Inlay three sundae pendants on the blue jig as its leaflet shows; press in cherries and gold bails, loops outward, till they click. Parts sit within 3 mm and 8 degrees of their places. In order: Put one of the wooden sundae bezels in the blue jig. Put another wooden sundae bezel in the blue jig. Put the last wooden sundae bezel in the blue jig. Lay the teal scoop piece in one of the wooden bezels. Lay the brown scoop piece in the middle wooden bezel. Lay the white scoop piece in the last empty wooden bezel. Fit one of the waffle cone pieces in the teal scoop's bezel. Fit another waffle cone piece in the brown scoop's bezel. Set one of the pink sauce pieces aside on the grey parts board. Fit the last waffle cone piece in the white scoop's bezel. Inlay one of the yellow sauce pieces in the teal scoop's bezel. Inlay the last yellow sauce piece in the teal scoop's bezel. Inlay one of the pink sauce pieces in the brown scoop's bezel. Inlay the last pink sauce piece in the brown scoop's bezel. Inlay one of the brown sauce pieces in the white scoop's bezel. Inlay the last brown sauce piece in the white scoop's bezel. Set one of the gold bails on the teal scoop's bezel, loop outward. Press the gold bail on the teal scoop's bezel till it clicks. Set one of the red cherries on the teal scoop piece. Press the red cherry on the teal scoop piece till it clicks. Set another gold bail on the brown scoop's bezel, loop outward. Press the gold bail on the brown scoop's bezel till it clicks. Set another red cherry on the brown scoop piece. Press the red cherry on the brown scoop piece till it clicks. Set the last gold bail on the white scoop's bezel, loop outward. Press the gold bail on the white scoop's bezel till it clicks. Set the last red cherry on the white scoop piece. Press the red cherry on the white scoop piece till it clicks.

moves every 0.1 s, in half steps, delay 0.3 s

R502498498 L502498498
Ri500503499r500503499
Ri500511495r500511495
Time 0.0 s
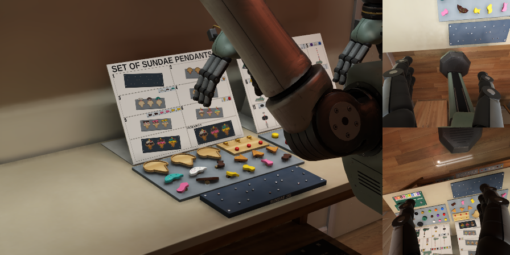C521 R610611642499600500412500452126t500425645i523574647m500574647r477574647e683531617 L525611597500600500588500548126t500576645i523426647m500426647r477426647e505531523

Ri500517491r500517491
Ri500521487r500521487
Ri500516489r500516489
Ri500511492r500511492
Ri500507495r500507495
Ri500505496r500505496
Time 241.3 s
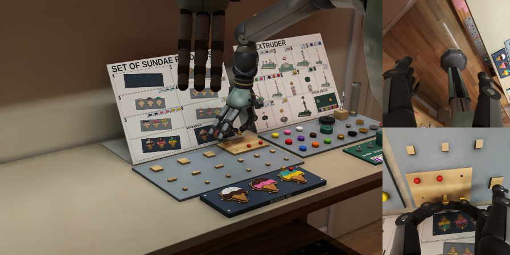C521 R539681713496600497420495441006t500486629i523591638m500510631r477592638e590565677 L506567489500600500504500600126t500576645i523426647m500426647r477426647e559486434

R515496374500498502500
R514498372498496500500
R512498372498496500500
R513498374
R513498386500498500500
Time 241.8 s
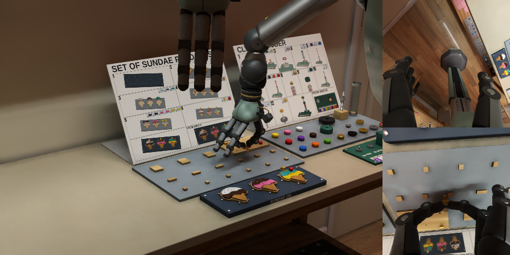C521 R543681678496600497421495438006t500486629i523591638m500510631r477592638e601557678 L506567489500600500504500600126t500576645i523426647m500426647r477426647e559486435

R511500401
R508506428498498500500
R506510452
R504512477
R503510491
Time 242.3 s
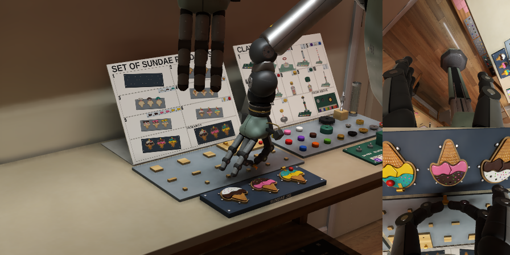C521 R546682650496600497422495437006t500486629i523591638m500510631r477592638e599559678 L506567489500600500504500600126t500576645i523426647m500426647r477426647e559486435

hold
R502500500
hold
hold
R502500498502502500500
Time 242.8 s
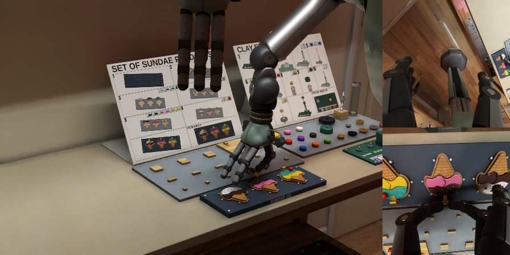C521 R546684648496600497423494437006t500486629i523591638m500510631r477592638e597561678 L506567489500600500504500600126t500576645i523426647m500426647r477426647e559486435

R503502495502506500500
R503504495
R502504500500502500500
R500502500
R500502500
R500502500
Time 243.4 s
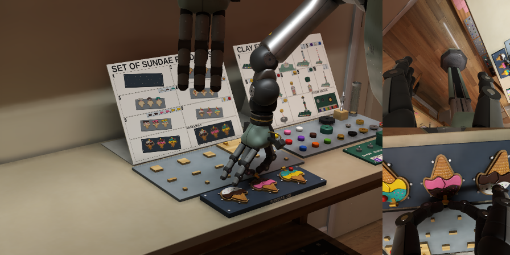C521 R546685648496600497421495439006t500486629i523591638m500510631r477592638e597562678 L506567489500600500504500600126t500576645i523426647m500426647r477426647e559486435

R502502498
hold
hold
hold
R502498500500498500500
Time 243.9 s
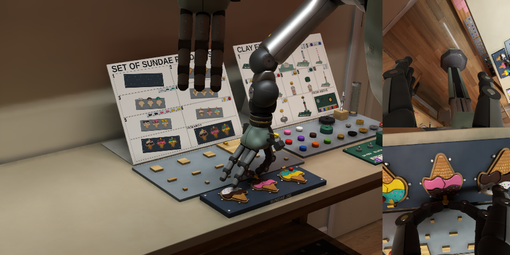C521 R546686648496600497421495439006t500486629i523591638m500510631r477592638e596562678 L506567489500600500504500600126t500576645i523426647m500426647r477426647e559486435

R504500499500496500500t500501499m500498499
Rt500501500m500499500
Rt500499500m500501500
hold
Rt500498500m500502500
Rt500497500i500505497m500504500r500504497
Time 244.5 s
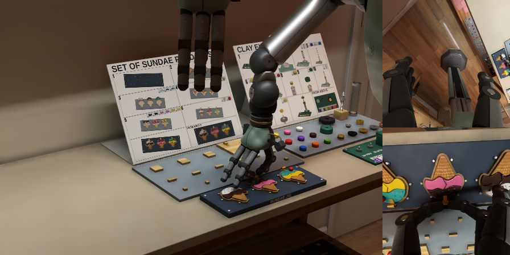C521 R546687648496600497422495438006t500486629i523591638m500510631r477592638e596562678 L506567489500600500504500600126t500576645i523426647m500426647r477426647e559486435

Rt500498500i500508494r500508494
Ri500508494r500509493
R502496500r500507494
R502490500
R502484498i500504497
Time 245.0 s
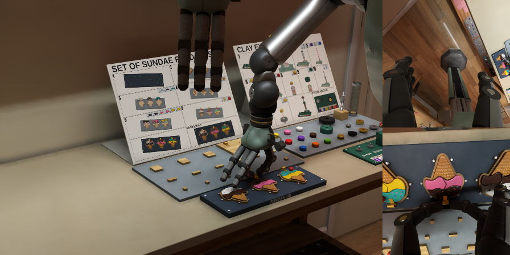C521 R546686648496600497422495438012t500484629i523597634m500514631r477597634e596562678 L506567489500600500504500600126t500576645i523426647m500426647r477426647e559486435

R502480498r500502499
R504480497
Ri500502498
R502496500
Rt500502501m500498500
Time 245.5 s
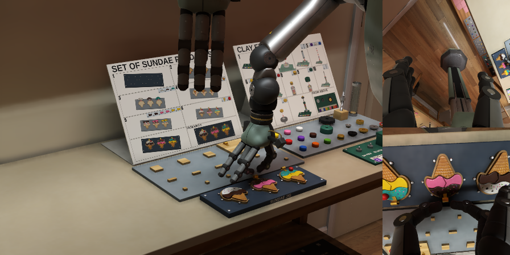C521 R546683648496600497422495438013t500484628i523601631m500515631r477603629e598560678 L506567489500600500504500600126t500576645i523426647m500426647r477426647e559486435

R502498498t500505501m500495500
Rt500505500m500495500
Rt500505500m500495500
Rt500504500m500495500
Rt500504500m500495500
